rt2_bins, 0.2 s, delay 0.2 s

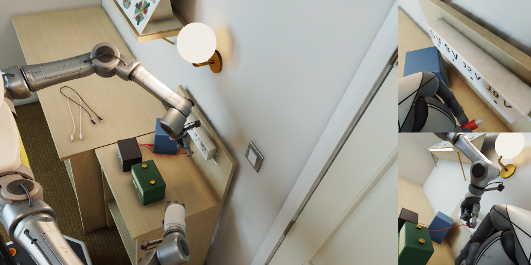R 515 -301 1014, 19 46 -87, 48 73 49, 0, tips 23 48 87, 19 51 134, 6 47 80, -11 43 72. L 719 -62 983, 22 -47 -85, -30 -86 40, 0, tips 18 -40 122, 19 -61 123, 7 -49 68, -11 -47 60. Base. Camera 167 -875 2153, 40 56 -73, 88 -46 13

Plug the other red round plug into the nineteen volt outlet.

0 128 128 128 128 128 128 255 128 128 128 128 128 128 128 128 128 128 128 128 131 128 126 110 139 142 254 128 128 128 128 128 128 128 128 128 128 128 128 128 128 128
